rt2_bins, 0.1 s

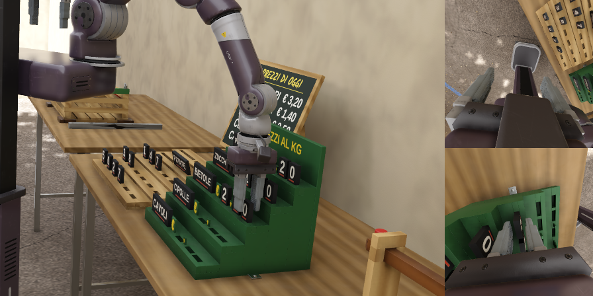R -3 -617 144, 0 0 -100, -70 72 0, 28. L 316 146 455, 0 0 -100, 0 -100 0, 94. Base. Camera -1201 -1001 545, 91 34 -22, 37 -92 9

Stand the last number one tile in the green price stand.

0 130 130 139 128 128 128 180 128 128 128 128 128 128 0 128 128 128
